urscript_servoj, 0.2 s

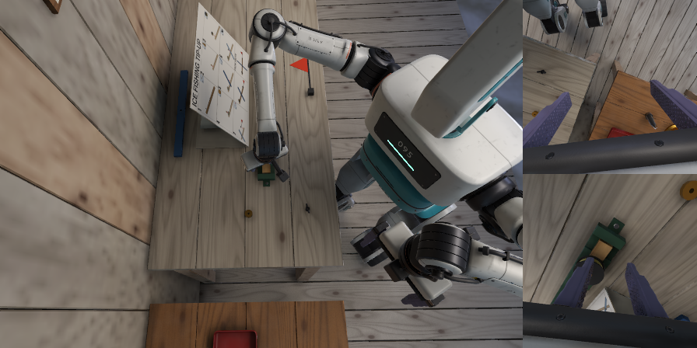R joints 115 43 -119 112 -82 86 -21, 414 -257 78, -3 -25 -97, 99 -10 0, 52. L joints -25 140 57 105 138 -94 52, 360 200 321, 0 0 -100, 0 100 0, 128. Torso joints 319. Base. Camera 610 148 1074, -17 -35 -92, -86 51 -4
servoj([2.0014, 0.7438, -2.0835, 1.9529, -1.4392, 1.5075, -0.3594]) # right
rq_move(152) # right
servoj([-0.4351, 2.4477, 0.9933, 1.8273, 2.4041, -1.6410, 0.9078]) # left
rq_move(0) # left
set_torso([0.319])
set_base([0.000, 0.000, 0.0000])

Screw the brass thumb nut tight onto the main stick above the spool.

servoj([1.9706, 0.6526, -2.0518, 1.8009, -1.3825, 1.4424, -0.4196]) # right
servoj([-0.4346, 2.4479, 0.9939, 1.8253, 2.4053, -1.6428, 0.9068]) # left
set_base([0.000, 0.000, 0.0002])
